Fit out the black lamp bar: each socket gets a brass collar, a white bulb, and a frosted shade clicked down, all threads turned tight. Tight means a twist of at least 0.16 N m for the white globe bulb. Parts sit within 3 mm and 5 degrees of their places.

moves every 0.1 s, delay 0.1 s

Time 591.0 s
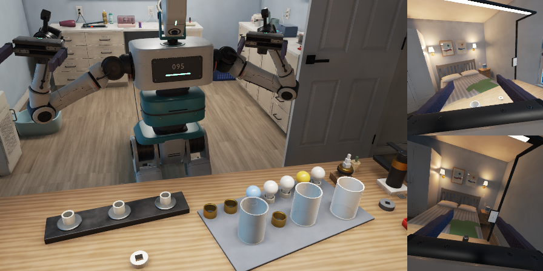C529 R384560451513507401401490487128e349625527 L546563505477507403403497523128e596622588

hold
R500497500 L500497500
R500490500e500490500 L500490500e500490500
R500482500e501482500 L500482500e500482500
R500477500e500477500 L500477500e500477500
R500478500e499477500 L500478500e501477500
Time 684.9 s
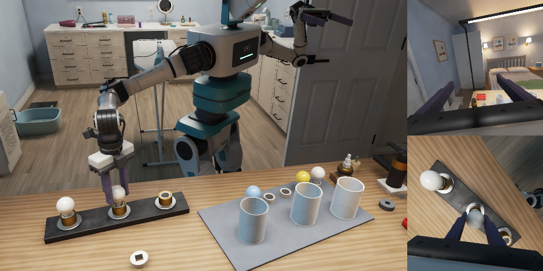C529 R436663445500600500568500573049e422605519 L632550578535507407407497464128e627609675

R500501499500532500500
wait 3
R500501500500500500510
R500501500500500500509
hold
hold
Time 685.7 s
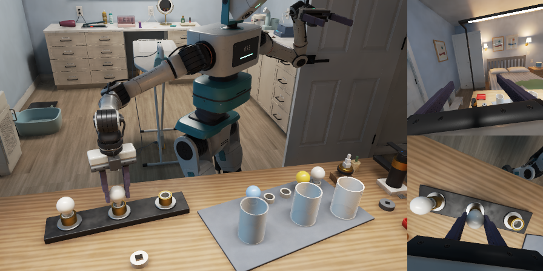C529 R436663445500600500591500542049e423607519 L632550578535507407407497464128e627609675

hold
R500500500
R500499500500488500500
R500499500500466500500e498496500
R500500500500450500500
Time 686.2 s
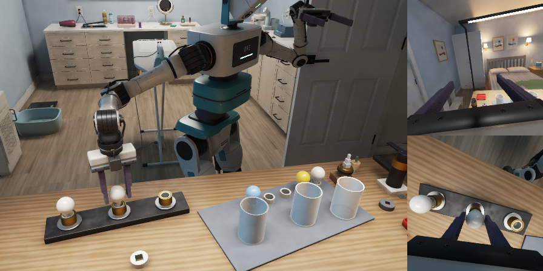C529 R436663445500600500587500548058e423606519 L632550578535507407407497464128e627609675

R500500500500446500500e497492500
R500500500500446500500
R500500500500446500500e498493500
R500500500500446500500
R500500499500446500500e498493500
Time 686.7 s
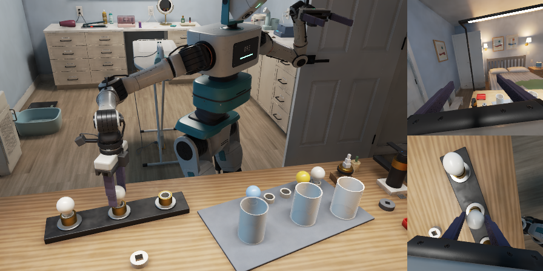C529 R436663445500600500507500600058e421602519 L632550578535507407407497464128e627609675

R500500500500446500500
R500500500500446500500e498494500
R500500500500446500500
R500500500500446500500e499495500
R500500500500446500500
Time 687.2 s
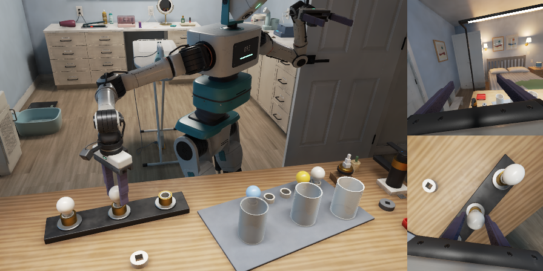C529 R436663445500600500418500557058e420598519 L632550578535507407407497464128e627609675

R500500500500446499500e499495500
R500500500500446500500
R500500500500446500500e499496500
R500500500500446500500
R500500500500446500500e500497498
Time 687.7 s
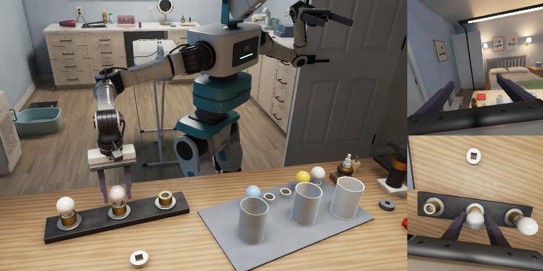C529 R436663445500600500414500450058e419594519 L632550578535507407407497464128e627609675

R500500500500446500500
R500500500500446500500e500497498
R500500500500446500500
R500500500500446500500e500497498
R500500501501458500500
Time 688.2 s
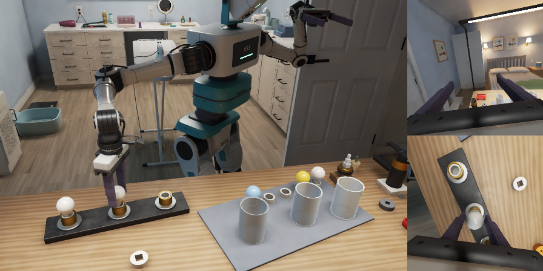C529 R436663445500600500489500401058e419592518 L632550578535507407407497464128e627609675

R500500500500480500500
hold
hold
R500500500500501500486
hold
hold
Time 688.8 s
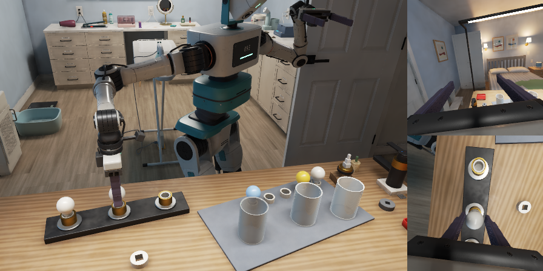C529 R436663445500600500526500404058e419591518 L632550578535507407407497464128e627609675

hold
hold
hold
R500500499500512500500
R500500499500534500500e501504499
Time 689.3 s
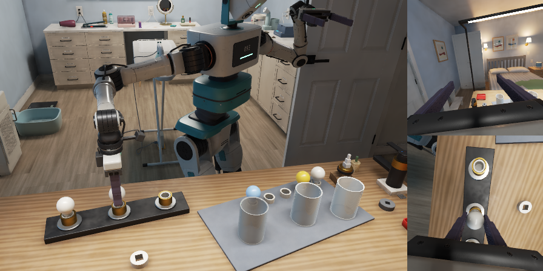C529 R436663446500600500524500403048e419591518 L632550578535507407407497464128e627609675

R500500499500549500500
R500500499500554500500e501505500
R500500499500555500500
R500500499500555500500e501505500
R500500499500554500500
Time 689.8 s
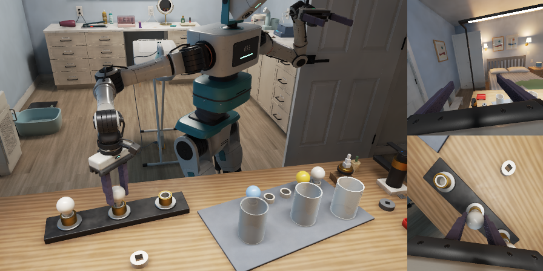C529 R436663446500600500436500423048e419593518 L632550578535507407407497464128e627609675

R500500499500554500500e501506500
R500500499500555500500
R501500499500555500500e501506501
R501500499500555500500e502508500
R501500499500554500500
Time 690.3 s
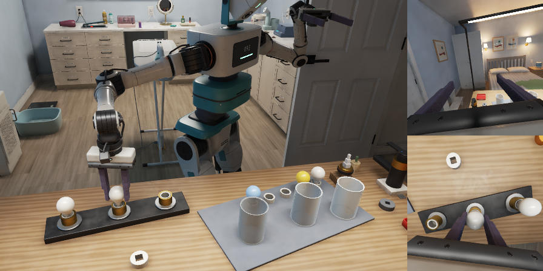C529 R436664445500600500401500515048e419596519 L632550578535507407407497464128e627609675

R501500499500554500500e501505501
R501500499500555500500e502508500
R501500499500555500500
R501500499500554500500e502508500
R501500499500554500500
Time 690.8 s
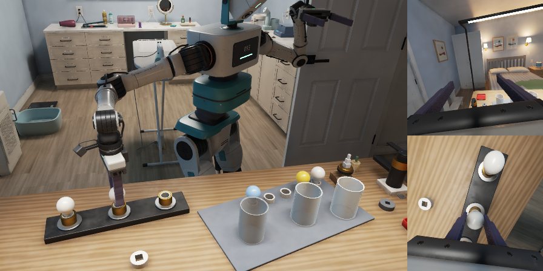C529 R436664446501600500462500593048e420599519 L632550578535507407407497464128e627609675

R501500499500555500500e503509499
R501500499500555500500
R501500499500554500500e504509498
R501500499500554500500
R501500499500554500500e505511498
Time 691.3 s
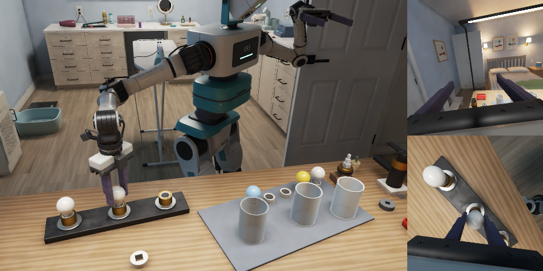C529 R436664446500600500560500580048e422604519 L632550578535507407407497464128e627609675

R501500499500542500500
R501500498500520500500
R501500498500505500500
hold
hold
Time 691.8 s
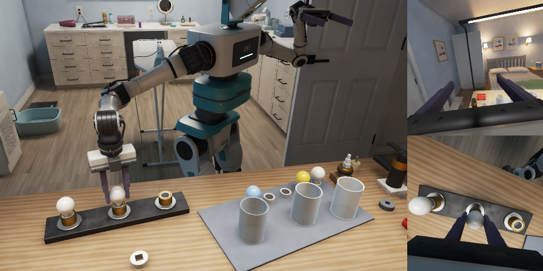C529 R436664446500600500591500542048e423607519 L632550578535507407407497464128e627609675

R501499498500500500510
hold
hold
hold
R500501501500488500500
R500501501500466500500e497495502
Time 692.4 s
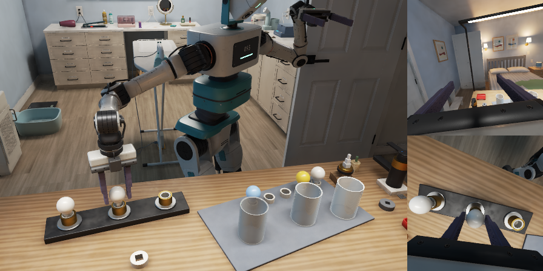C529 R436664445500600500590500544058e423607518 L632550578535507407407497464128e627609675

R500500500500451500500
R500499500500446500500e497492500
R500500500500446500500
R500500500500446499500e498493499
R500500500500446500500
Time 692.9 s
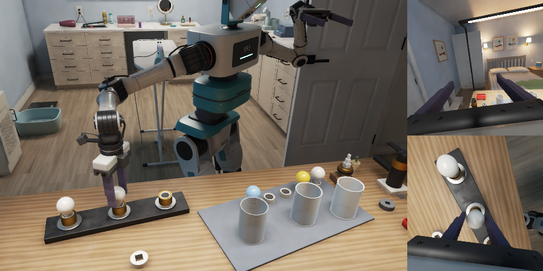C529 R436664445500600500517500598058e421603519 L632550578535507407407497464128e627609675

R500500500500446500500e498493500
R500500500500446500500
R499500500500446500500e498494501
R500500501500446500500
R500500500500446500500e499495500
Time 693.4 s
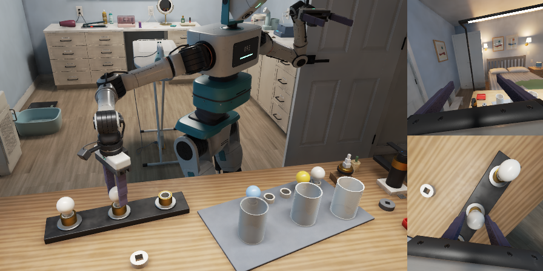C529 R436664445500600500424500565058e420599519 L632550578535507407407497464128e627609675

R500500500500446500500
R500500500500446500500e499495500
R500500500500446500500
R500500500500446500500e499496500
R500500500500446500500
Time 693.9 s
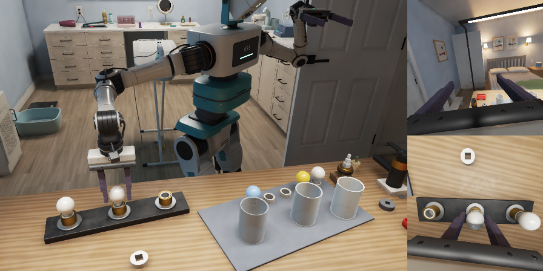C529 R436664445500600500405500468058e419595519 L632550578535507407407497464128e627609675

R500500500500446499500e500497498
R500500500500446500500
R500500500500446500500e500497498
R500500500501446500500
R500500500500446500500e500497498
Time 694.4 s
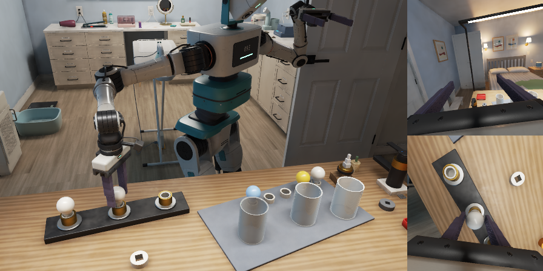C529 R436664445500600500479500402058e419593518 L632550578535507407407497464128e627609675

R500500500500458500500
R500500500500480500500
hold
hold
R500500500500501500485
hold
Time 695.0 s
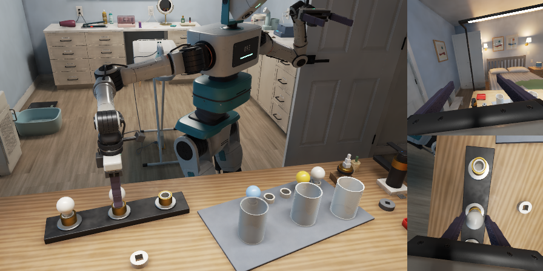C529 R436664445500600500527500404058e419591518 L632550578535507407407497464128e627609675

hold
hold
hold
hold
R500500499500512500500
R500500499500534500500e500503502
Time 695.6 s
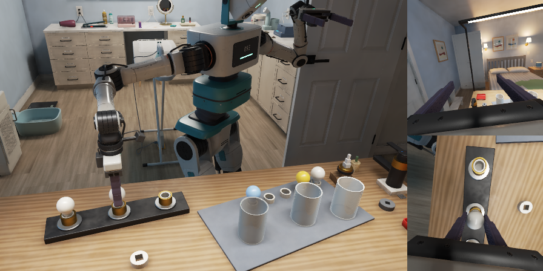C529 R436664446500600500524501403049e419591518 L632550578535507407407497464128e627609675

R500500499499549500500e501508500
R500500499499554500500
R500500499499554500500e500504502
R500500499499554500500
R500500499499554500500e501506500
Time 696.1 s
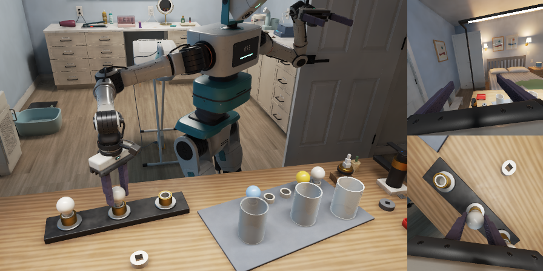C529 R436664446500600501436500423049e419593518 L632550578535507407407497464128e627609675

R500500499500554500500
R500500499500555500500e501506501
R500500499500554501500
R501500499500554501500e501506501
R501500499499554501500
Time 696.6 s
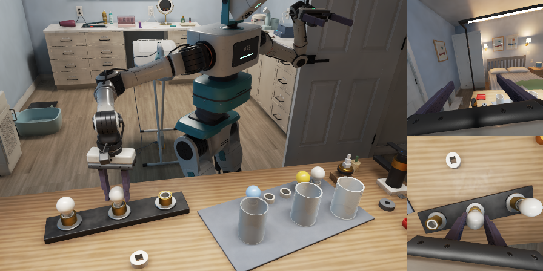C529 R436664445501600501401501515049e420596518 L632550578535507407407497464128e627609675

R501500499500554501500e501506502
R501500499500554500500e502508500
R501500499500554500500
R501500499500554500500e502506499
R501500499500554500500e503509499
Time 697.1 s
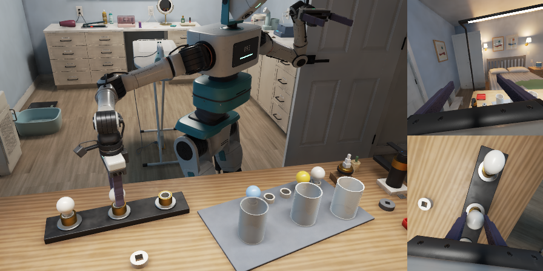C529 R436664445500600500463500593049e420599519 L632550578535507407407497464128e627609675

R501500499500554500500
R501500499500554500500e503508498
R501500499500554500500
R501500499500554500500e504509498
R501500499500554500500
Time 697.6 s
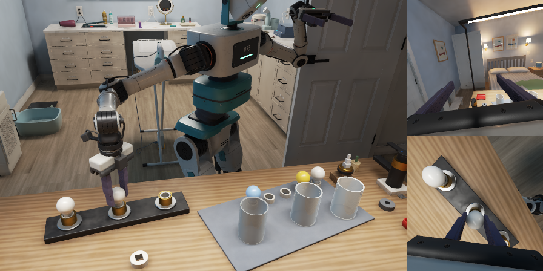C529 R436665446500600500561500579049e421604519 L632550578535507407407497464128e627609675

R501500499500542500500e504508498
R501499498500520500500
hold
hold
R501499498499499499510
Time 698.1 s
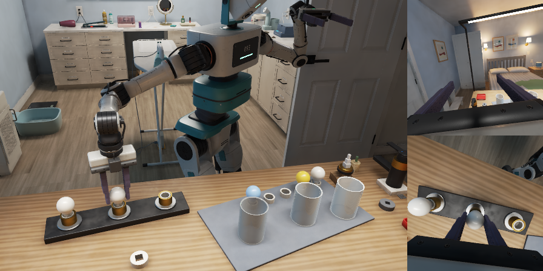C529 R436665446499600500591500541049e423607519 L632550578535507407407497464128e627609675

R501499498499499499509
hold
hold
hold
hold
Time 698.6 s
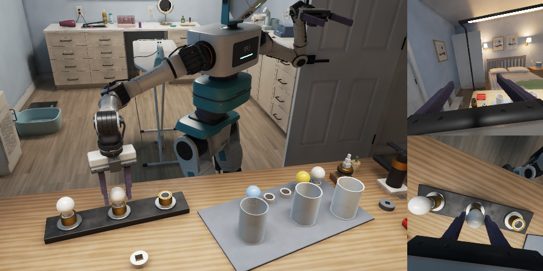C529 R436664445500600499591500542058e423607519 L632550578535507407407497464128e627609675

R500500501500496500500
R500501501500477500500
R500500500500457500500e497493500
R500500500500448500500
R500500500500446500500e498493499
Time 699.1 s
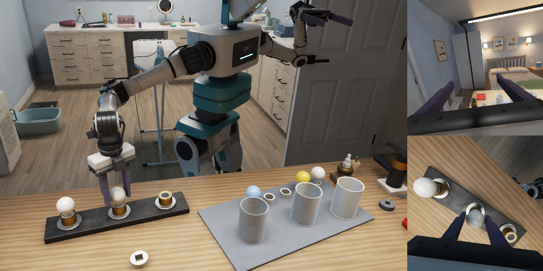C529 R436664445500600500564500577058e422605519 L632550578535507407407497464128e627609675

R500500500500445500500
R500500500500446500500e498493500
R500500500500446501500
R500500500500446500500e498493500
R500500500500446500500
